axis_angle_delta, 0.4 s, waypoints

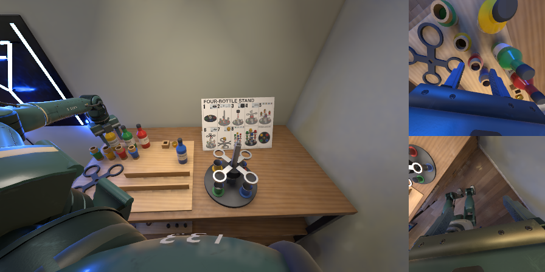R 310 -278 460, 0 0 -100, 0 -100 0, 110. L 319 694 135, 2 -1 -100, 98 -18 2, 54. Base. Head 30 40. Camera 103 42 596, 66 38 -64, 50 -87 0

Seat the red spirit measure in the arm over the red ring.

left position: -0.4 -0.9 -5.1; rotation: 0.93 0.35 0.10 0.3
base: 0.0 0.0 0.0
head: -0.1 0.0
